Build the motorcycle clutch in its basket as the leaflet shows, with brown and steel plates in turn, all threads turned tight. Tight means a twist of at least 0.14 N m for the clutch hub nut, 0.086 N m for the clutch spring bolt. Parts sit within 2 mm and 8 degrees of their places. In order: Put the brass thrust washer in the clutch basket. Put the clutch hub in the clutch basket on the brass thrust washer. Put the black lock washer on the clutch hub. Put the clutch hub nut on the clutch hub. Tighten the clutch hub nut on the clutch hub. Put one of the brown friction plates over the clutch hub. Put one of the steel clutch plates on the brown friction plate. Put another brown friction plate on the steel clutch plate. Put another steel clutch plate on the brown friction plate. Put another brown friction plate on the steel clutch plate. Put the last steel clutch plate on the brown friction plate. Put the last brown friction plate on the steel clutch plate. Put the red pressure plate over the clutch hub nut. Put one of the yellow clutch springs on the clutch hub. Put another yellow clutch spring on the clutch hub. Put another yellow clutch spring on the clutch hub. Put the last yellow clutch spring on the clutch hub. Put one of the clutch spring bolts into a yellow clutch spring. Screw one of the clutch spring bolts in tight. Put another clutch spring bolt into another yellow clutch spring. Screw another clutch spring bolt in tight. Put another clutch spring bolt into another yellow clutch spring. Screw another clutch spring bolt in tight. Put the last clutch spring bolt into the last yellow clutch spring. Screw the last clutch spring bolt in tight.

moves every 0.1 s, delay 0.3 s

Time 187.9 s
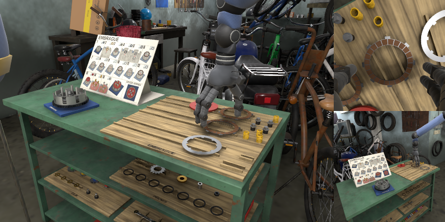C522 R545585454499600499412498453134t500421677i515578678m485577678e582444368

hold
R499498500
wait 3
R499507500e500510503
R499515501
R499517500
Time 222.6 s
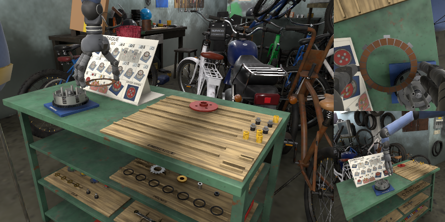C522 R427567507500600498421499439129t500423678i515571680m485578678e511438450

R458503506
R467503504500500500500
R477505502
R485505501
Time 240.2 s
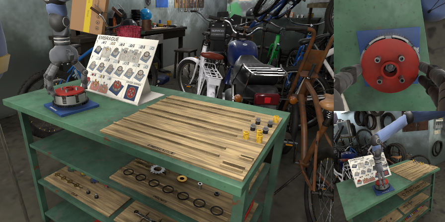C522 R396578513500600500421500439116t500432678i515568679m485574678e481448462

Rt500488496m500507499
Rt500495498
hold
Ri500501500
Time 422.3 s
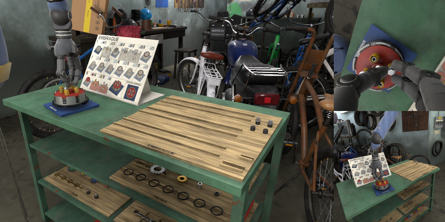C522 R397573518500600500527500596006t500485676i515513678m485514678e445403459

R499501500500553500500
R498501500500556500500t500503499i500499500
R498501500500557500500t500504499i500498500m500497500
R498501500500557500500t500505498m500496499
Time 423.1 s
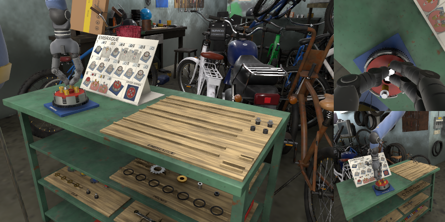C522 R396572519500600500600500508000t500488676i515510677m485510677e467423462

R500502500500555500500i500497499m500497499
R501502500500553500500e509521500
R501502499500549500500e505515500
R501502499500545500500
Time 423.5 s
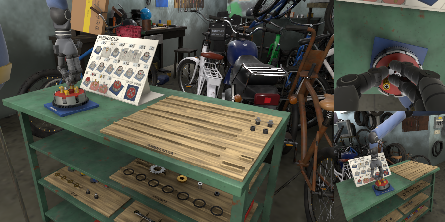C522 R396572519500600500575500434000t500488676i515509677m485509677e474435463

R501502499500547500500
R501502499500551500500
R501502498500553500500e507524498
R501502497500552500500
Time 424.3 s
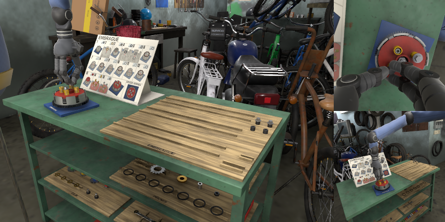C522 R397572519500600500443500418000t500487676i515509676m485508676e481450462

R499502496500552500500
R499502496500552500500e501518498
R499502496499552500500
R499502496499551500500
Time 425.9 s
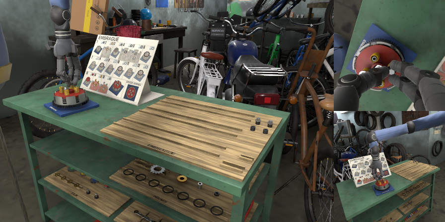C522 R397572518500600500527500596000t500489675i515510677m485509677e484470459

R500502498t500503498i500498499m500498499e500498500
Rt500498500i500503501m500503501e500492501
R500499499500500500500t500492501i500508501m500508501
R500497499500497500500t500491502i500509502m500510502e500493501
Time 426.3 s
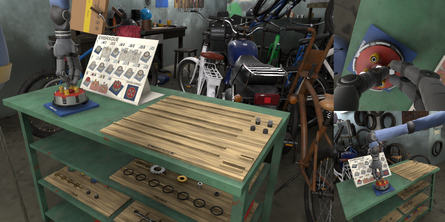C522 R397572518500600500529500596000t500489675i515510677m485509677e484470459

R501495499500483500500t500493501i500509501m500510501e500494501
R501494499500466500500i500504500m500504500
R500496499500455500500m500501500
R500498500500451499500
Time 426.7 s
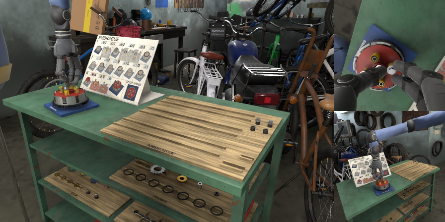C522 R397572518500600500525500597014t500481677i515517678m485517678e485467459

R500499500500450499500
R500498501500450499500e495485503
R500499501500450500500
R500498501500449500500e494482504
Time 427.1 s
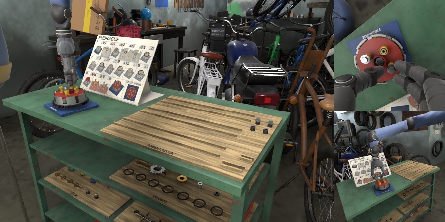C522 R397571518500600500461500592018t500479677i515520678m485520678e485462460

R499499500500449500500
R499498501500450499500
R499499501500450499500
R498498501500449500500e492481503
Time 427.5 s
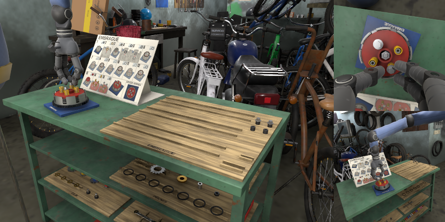C522 R398571518500600500409500542018t500479677i515520678m485520678e484455461

R498498501500448500500
R498498501500447499500
R498500500500447499500e488481502
R497498500500447500500
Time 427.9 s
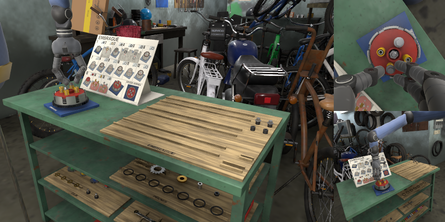C522 R398571519500600500405500470018t500479677i515520678m485520678e481447462

R498498499500447500500
R498498499500447500500e486479501
R498499499500446500500
R497498499500445500500
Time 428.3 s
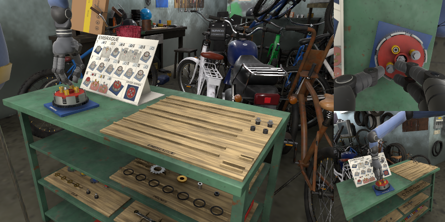C522 R397571519500600500452500412018t500479677i515520678m485520678e477438462

R498498499501445500500e482478500
R497499498501445500500
R498499498500445500500
R498501497500445499500
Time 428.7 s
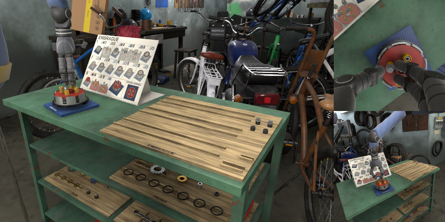C522 R396571519500600500529500404018t500479677i515520678m485520678e472428462

R499502498500444499500e476480498
R499502498500443500500
R499502498500442500500
R499503497500444500500
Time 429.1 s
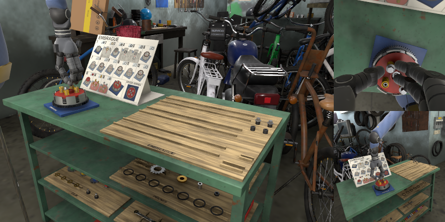C522 R396572519500600500589500454018t500479677i515520678m485520678e463418462

R500501498500463500500
R499500499500486500500
hold
R500499499
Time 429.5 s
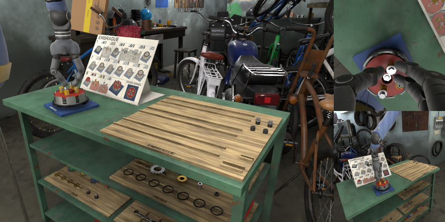C522 R396574518500600500595500532018t500479677i515520678m485520678e453409460

hold
R499498500
R499497501e504506501
hold
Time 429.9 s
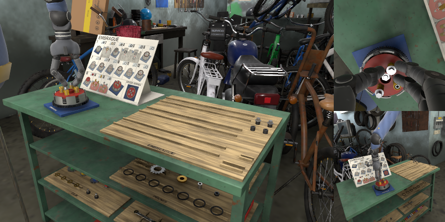C522 R396574518500600500593500537018t500479677i515520678m485520678e451408460

hold
hold
hold
Rt500511499i500487498m500489499
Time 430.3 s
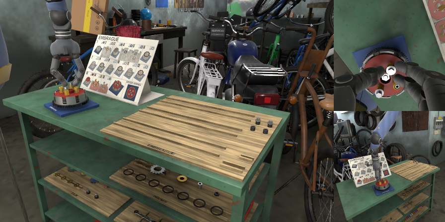C522 R396573518500600500593500537018t500479677i515520678m485520678e452409460

hold
Ri500489498
Rt500508499i500491498m500493499
Rt500511497i500489496m500492497
Rt500513496i500487495m500490496
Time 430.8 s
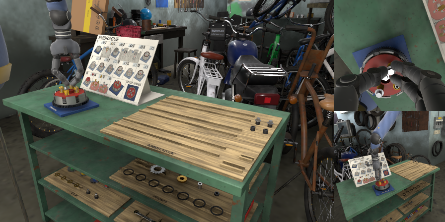C522 R396573518500600500593500537003t500486677i515511677m485512678e452409460

Rt500515494i500485493m500490496
Rt500517492i500483491m500491496
Rt500518490
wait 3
R499501499500517501500e516517504
R499502499500536501500
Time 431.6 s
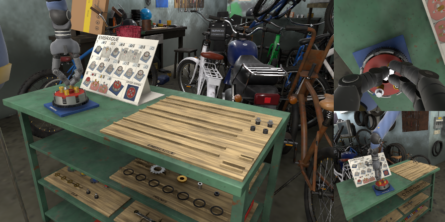C522 R396573518500600500593500537000t500489676i515508677m485508677e452409460

R500502500500549501500t500502499i500497498m500499500
R499502500500555501500t500503499i500495497
R499502500500557501500t500505498i500493496
R499502500500557500500t500508497i500491494
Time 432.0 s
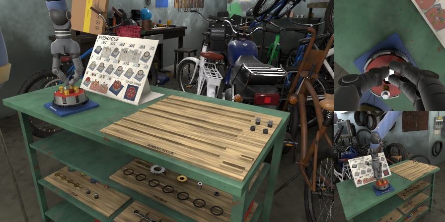C522 R396573519500600500600500505000t500489676i515508677m485509677e457413461

R500502499500556500500t500510496i500490494e516530503
R500502499500556500500t500511495i500488493m500499501
R500503499500556500500
R500503499500556500500e512530501
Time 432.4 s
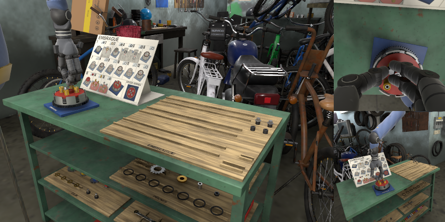C522 R396573519500600500572500431000t500488676i515509676m485509676e467424462

R500504498500555500500
R500505498500554500500
R500506498500554500500
R500507498500554500500e507527499
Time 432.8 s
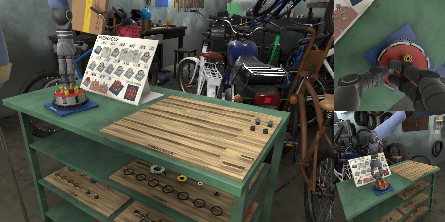C522 R397573520500600500500500400000t500488676i515509676m485509676e474434463

R500507498500553500500
R500507497500553499500
R499507497500554499500
R499507497499553499500e502526498
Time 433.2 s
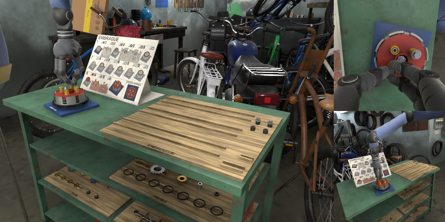C522 R398573520499600500431499428000t500488676i515509676m485508676e480444462

R499507497499552500500e502522498
R499507497499551500500
R499507497500551500500
R499507497499551499500t500503499i500497499
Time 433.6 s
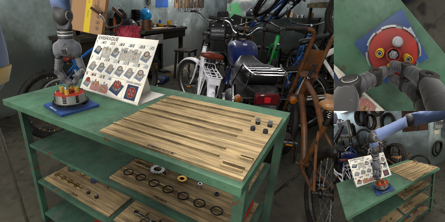C522 R398573519499600500400499495000t500488676i515508676m485508676e483453461

R499507497499552500500t500504499i500495499e499522498
R498507497499552500500t500506499i500493499e498520498
R499507497499552500500t500508498i500491498e498520498
R499507497499551500500t500511497i500491497m500497501e497521498
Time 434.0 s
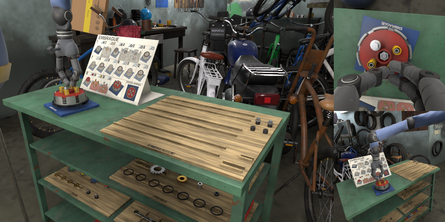C522 R398573518500600501422499563000t500488676i515508676m485509676e485461460

R499508498499551500500t500513495i500493495m500495500e498521497
R499508498499550500500e496519498
R499508498499539500500e497515498
R500507498499521500500e499511498
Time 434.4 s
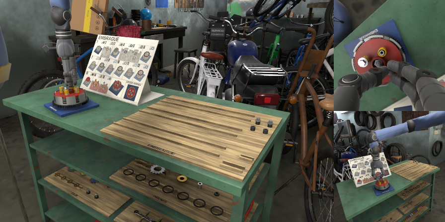C522 R397573518500600501484499599000t500488677i515504676m485512678e485467459

Re499507499
hold
hold
hold
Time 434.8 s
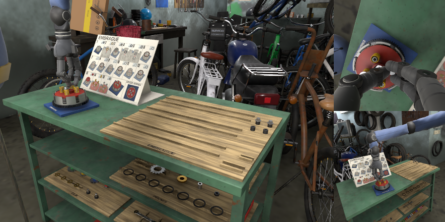C522 R397573518500600500529500596000t500490676i515501673m485512679e484471459

Rt500500499i500505503m500496498
R500504499i500502501m500498499e501498500
R500502499t500501500i500501500m500500501e501492501
R500501499t500499500i500502500m500502500e501491501
R499500499t500498500i500504500m500504500e500490501
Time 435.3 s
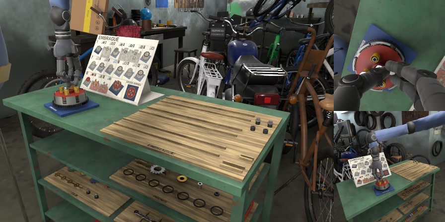C522 R397573518501600500529500596000t500489676i515501673m485512678e484471459

R499499499t500496500i500505501m500505500e500490501
R500497499500498500500t500491500i500513503m500509500e500489501
R500495499500490500500i500519506m500508501e498476503
R500493500500480500500i500523507m500504500e494461505
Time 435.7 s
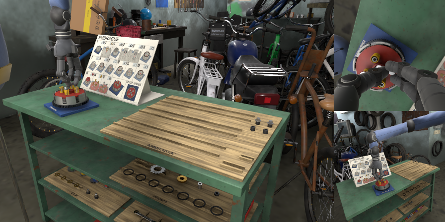C522 R397573518500600500529500596000t500487676i515501672m485513678e484467460

R500495500500472500500t500499501i500522507m500500499e491455505
R499498499500467500500t500500501i500504502m500499500e491466504
R500500499500466500500i500496500m500499500
R501501500500466500500i500493499e495487501
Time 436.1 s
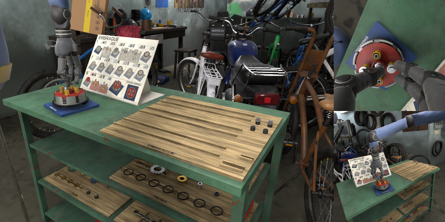C522 R397571518500600500510500600019t500479676i515521678m485521679e483456461

R501501500500466500500
R500501500500466500500
R499501500500466500500e494489501
R499502500500466500500e495495501
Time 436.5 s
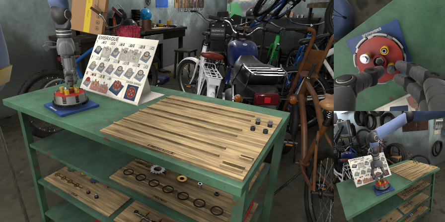C522 R398572518500600500462500592018t500479677i515521679m485520678e481445462

R499501500500466500500
R500502500500468500500
R499500500500479500500
hold
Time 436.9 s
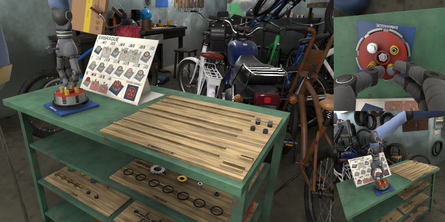C522 R398573518500600500422500563018t500479677i515520678m485520678e479440462

hold
hold
R499499500500488499500
R499499501500475499500
